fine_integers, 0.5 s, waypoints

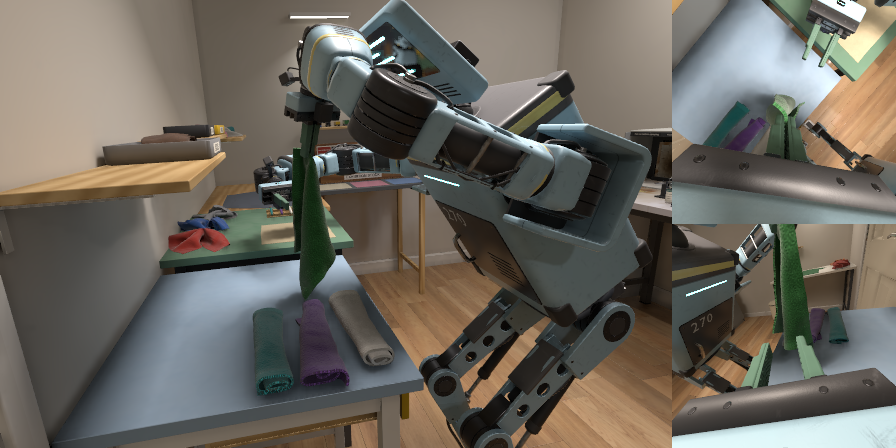R 491 -217 960, -31 93 -19, 95 32 1, 35. L 465 -57 1105, 17 -28 -94, -88 -47 -1, 3. Base. Camera 571 801 1162, -18 -95 -25, -98 20 -5
49069,-21689,95986,-10806,-15091,-8954,3463,46496,-5702,110453,25289,-15166,4373,261,0,0,0

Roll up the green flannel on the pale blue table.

45673,-18150,97327,-13765,-14977,-9680,3163,46452,-5704,110494,25276,-15199,4385,0,-1,-8,0
